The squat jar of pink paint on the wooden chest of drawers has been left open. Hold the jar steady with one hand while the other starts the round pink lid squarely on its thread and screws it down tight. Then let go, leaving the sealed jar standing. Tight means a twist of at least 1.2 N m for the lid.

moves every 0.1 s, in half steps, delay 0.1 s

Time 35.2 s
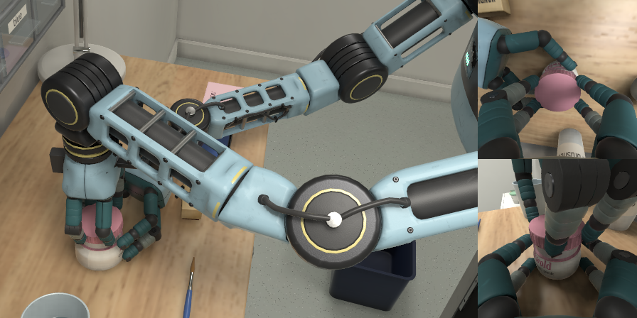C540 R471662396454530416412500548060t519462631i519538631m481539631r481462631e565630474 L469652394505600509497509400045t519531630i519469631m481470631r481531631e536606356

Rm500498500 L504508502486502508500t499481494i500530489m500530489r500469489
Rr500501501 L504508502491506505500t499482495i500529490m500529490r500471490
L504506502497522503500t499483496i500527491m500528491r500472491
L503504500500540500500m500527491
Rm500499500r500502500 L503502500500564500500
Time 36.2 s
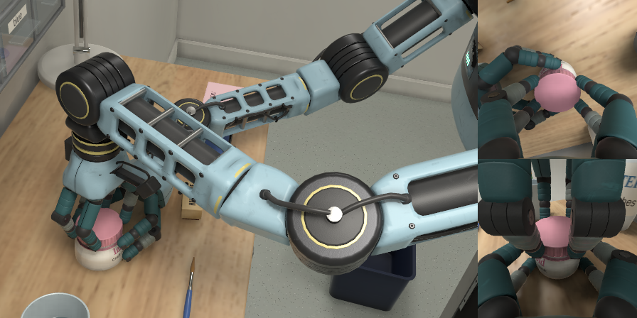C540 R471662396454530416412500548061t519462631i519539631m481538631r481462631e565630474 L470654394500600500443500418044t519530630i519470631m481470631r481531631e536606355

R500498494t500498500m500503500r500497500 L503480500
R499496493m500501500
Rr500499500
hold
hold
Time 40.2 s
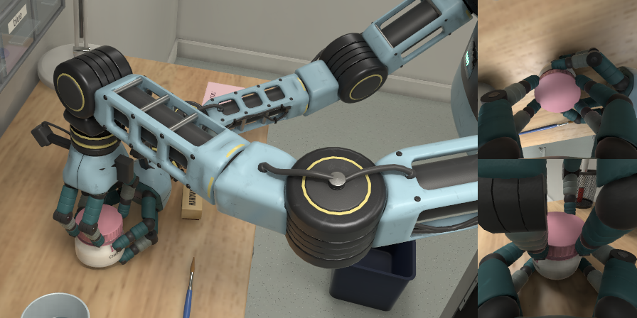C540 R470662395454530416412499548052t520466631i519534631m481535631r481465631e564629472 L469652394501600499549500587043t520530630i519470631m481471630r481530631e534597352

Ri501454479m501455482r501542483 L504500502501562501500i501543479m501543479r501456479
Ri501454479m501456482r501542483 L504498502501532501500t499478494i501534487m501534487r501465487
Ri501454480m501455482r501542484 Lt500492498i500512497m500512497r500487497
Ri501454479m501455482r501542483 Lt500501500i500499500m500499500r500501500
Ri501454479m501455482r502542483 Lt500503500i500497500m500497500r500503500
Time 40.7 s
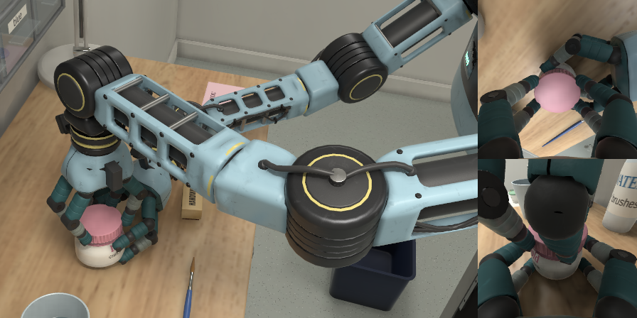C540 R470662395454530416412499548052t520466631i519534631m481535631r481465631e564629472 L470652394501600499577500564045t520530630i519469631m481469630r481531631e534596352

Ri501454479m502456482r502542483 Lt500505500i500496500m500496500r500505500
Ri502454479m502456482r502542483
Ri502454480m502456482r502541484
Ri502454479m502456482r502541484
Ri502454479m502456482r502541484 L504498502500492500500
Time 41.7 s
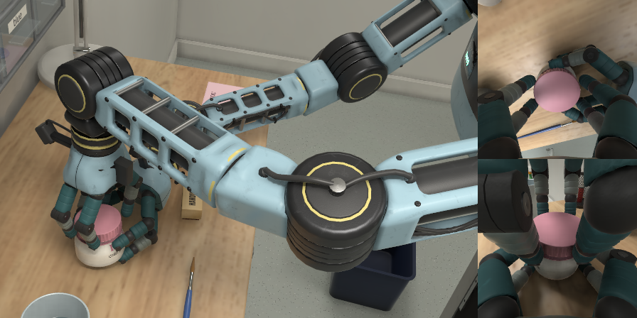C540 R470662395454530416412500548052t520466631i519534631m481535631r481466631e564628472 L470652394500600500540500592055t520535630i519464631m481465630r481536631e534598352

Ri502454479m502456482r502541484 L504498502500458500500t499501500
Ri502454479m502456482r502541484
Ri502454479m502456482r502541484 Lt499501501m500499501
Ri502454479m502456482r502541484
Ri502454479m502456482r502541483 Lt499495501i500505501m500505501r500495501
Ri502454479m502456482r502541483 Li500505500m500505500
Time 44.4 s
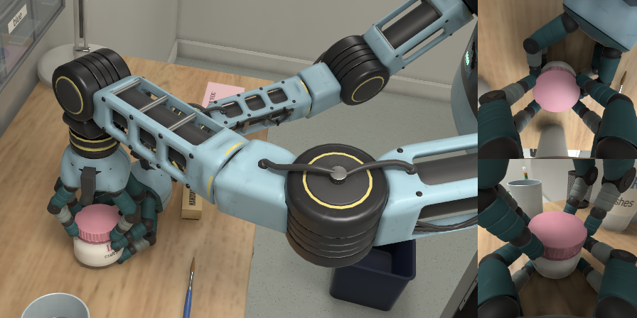C540 R470662395450529418414499552053t521464631i519534630m481533630r481467631e565630472 L469652393501600499600499492047t521530630i519467631m481472630r481526630e534596352

Ri504456481m504460485r504539484
Ri504456481m504460485r504539484
Ri504456482m504460485r504539484 Li501548476m501542479r501460480
Ri504456482m504460485r504539484 Lt497472490i501548476m501542479r501460480
Rt499518496i502476494m502479495r503521494 L505498506503504500500i501548476m501542479r501460480
Rt500500501i500500499m500501500r500499500 L507498507501492501500i501548476m501542479r501460480
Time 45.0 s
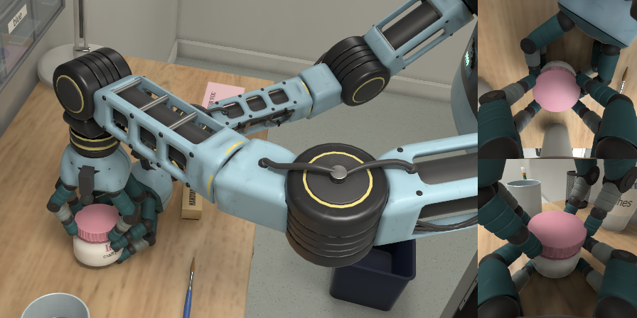C540 R470662395450529418415499552053t521464631i519533630m481532630r481467631e566630472 L469652393501600499599499489047t521530630i519467631m481472631r481526630e534595351

Rt500498500i500502500m500502500r500498500 L507498507501486501500i502548476m502542479r502460480
Rt499496500i500504500m500503500r500496500 L505498506i502547477m502542479r502460481
Rt499490500i500509501m500510501r500488500 Li502546478m502542479r502461481
Rt498485500i500515501m500516501r500481499 Li502546478m502542479r502461481
Rt498490500i500516501m500517501r500482499 L504500502504492502500i502546478m502542479r502461481
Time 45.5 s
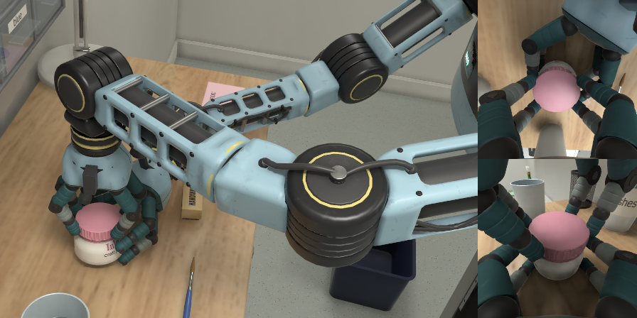C540 R470662395453529416413500549068t521457631i519541630m481540630r481460632e565629472 L470652394500600499600499496047t520530630i519467631m481472631r481526630e534595352

Ri500513500m500509500r500492499 L504504502506478500500i502546478m502542479r502461481
Rt499500500i500503500m500502500r500499500 L503508500507466499500i502546478m502542479r502461481
Ri500498500m500498500 L503510500509458498500i502546478m502542479r502461481
R507494510i500496500 L503508500507464499500i502546478m502542479r502461481
R515490522 Li502546478m502542479r502461481
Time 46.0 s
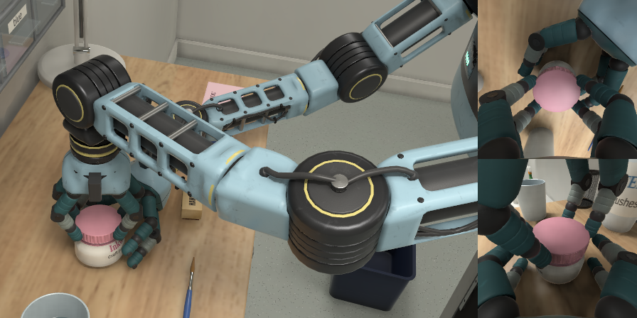C540 R470662395454530416412500548086t519450631i519552631m481551631r481449631e564629472 L470654394501600504599499515047t520530630i519467631m481472631r481526630e534597350

R524482541r500501500 Li502546477m502542479r502461481
R536476559 L504498502500498500500i502546477m502542479r502461481
R545466575501500499500e542540578 Lt499485497i502526493m501523493r501479494
R552458586506500497500 Lt500499500i500499500m500499500r500499500
R552452586513500493500 Lt500502500i500498500m500498500r500502500
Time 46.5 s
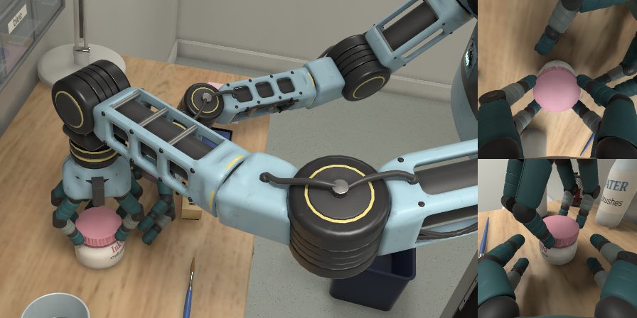C540 R476658405454531417412500548084t519450631i519550631m481550631r481450631e569635483 L470655394501600505598498522048t520531630i519467631m481472631r481527630e534597350

R548452578516498491500 Lt500504500i500496500m500496500r500503500
R541454568517498489500 Lt499510500i500491500m500488500r500514500
R533460557517498489500 Lt499516501i500486500m500482500r500520500
R527468544514500492500 L504488502t499511501i500489500m500485500r500518500
R517476530510500493500 L506472500t499505501i500496500m500493500r500509500
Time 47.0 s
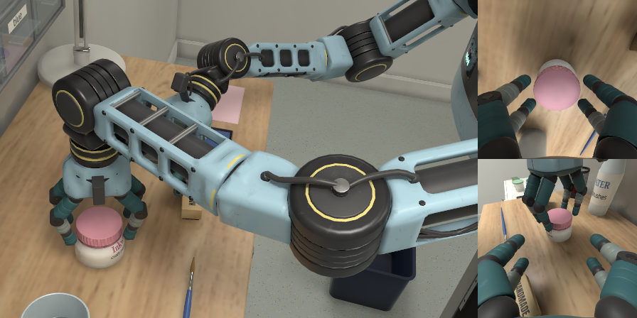C540 R484649420456543421412500548084t519450631i519550631m481550631r481450631e575636500 L470654394501600505598498522072t520544631i519455631m481458631r481541631e534597350

R512484519 L510446499r500502500
L516422496500500503500t499499500i500502500r500499500
L523406495502498511500
L530406494503498524500
L534418493506498536500e527494426
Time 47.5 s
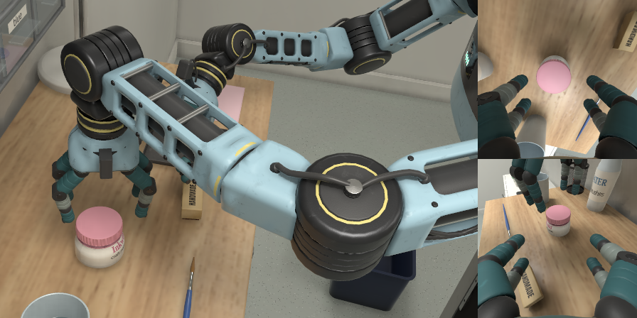C540 R486647424457547423412500548084t519450631i519550631m481550631r481450631e575635504 L471643394498600505598500522076t519546631i519454631m481454631r481546631e535594346

R503498500 L536434492505500541500e533502426
L534448493505500544500e537502428
L531456493505498544500
L531462496507498543500
L530466497507500537500
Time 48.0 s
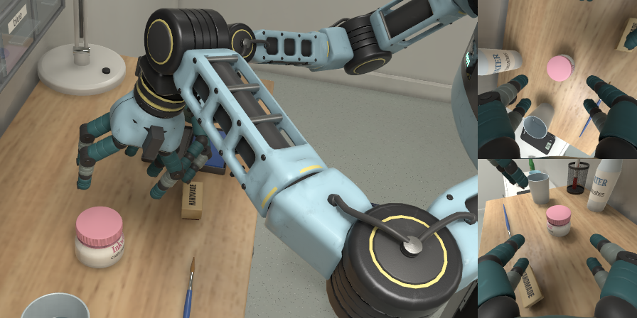C540 R486647423458547422412500548084t519450631i519550631m481550631r481450631e575635504 L478628392466594509592531524075t518546631i519454631m481454631r481546631e542592330

L526470498506500533500
L521476497503500527500
L517482498503500521500
L513486499502500514500
L508490500502500509500
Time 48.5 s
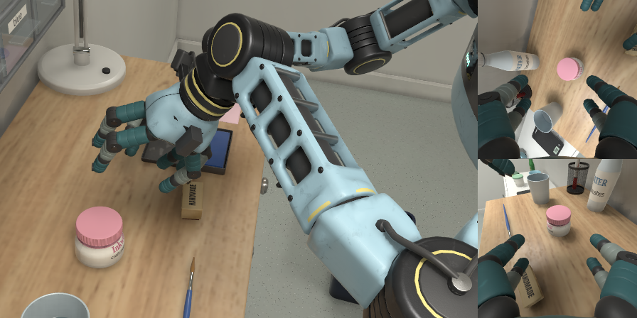C540 R486647423457547422412500548084t519450631i519550631m481550631r481450631e575635504 L482623391446584512583550525075t518546631i519454631m481454631r481546631e549592321

hold
hold
hold
hold
hold
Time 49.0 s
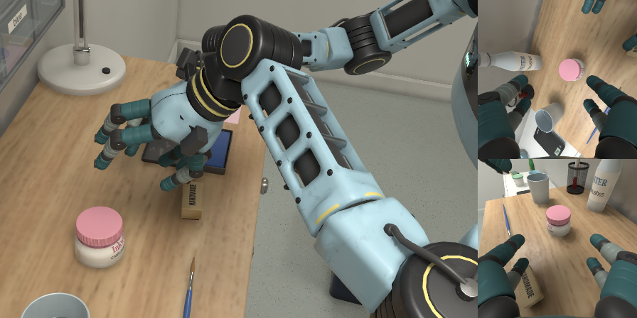C540 R486647423457547422412500548084t519450631i519550631m481550631r481450631e575635504 L482622391444582512582552526075t518546631i519454631m481454631r481546631e550592319

hold
hold
hold
hold
hold
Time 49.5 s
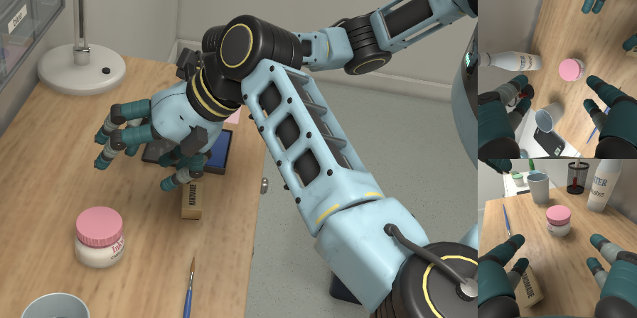C540 R486647423457547422412500548084t519450631i519550631m481550631r481450631e575635504 L482622391444582512582552526075t518546631i519454631m481454631r481546631e550592319

done
